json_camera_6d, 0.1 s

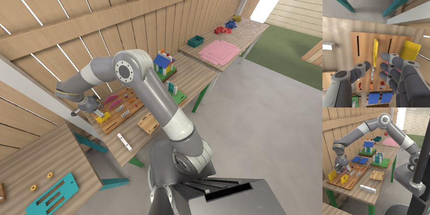R -438 27 763, 0 39 92, -74 -62 27, 26, tips 0 -28 176, 30 21 178, 0 21 178, -30 21 178. Base. Camera 813, 0 -54 -84
{"arm": {"position": [-0.438, 0.027, 0.763], "rotation": [-0.672, 0.683, -0.286, -0.741, -0.617, 0.265], "gripper": 0.026, "thumb": [0.000, -0.028, 0.176], "index": [0.030, 0.021, 0.178], "middle": [0.000, 0.021, 0.178], "ring": [-0.030, 0.021, 0.178]}, "base": [0.000, 0.000, 0.000]}

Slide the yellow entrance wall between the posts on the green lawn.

{"arm": {"position": [-0.447, 0.037, 0.771], "rotation": [-0.692, 0.665, -0.282, -0.722, -0.640, 0.263], "gripper": 0.014, "thumb": [0.000, -0.017, 0.172], "index": [0.030, 0.017, 0.177], "middle": [0.000, 0.017, 0.176], "ring": [-0.030, 0.017, 0.176]}, "base": [0.000, 0.000, 0.000]}
